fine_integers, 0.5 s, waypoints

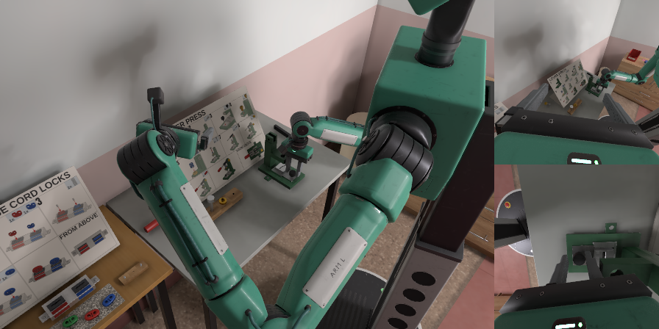R 384 -173 54, 1 11 -99, 99 -16 0, 33. L 500 330 570, 26 -88 -39, -97 -24 -10, 110. Base. Camera 96 883 1081, 30 -67 -68, -91 -42 1
38369,-17260,5426,-23328,-19930,-1214,3330,49981,33001,56969,16980,-14162,12117,11000,0,0,0

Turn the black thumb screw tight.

37682,-17459,5460,-8457,-29097,-495,3329,49992,33021,56972,16982,-14166,12112,11000,1,4,-3
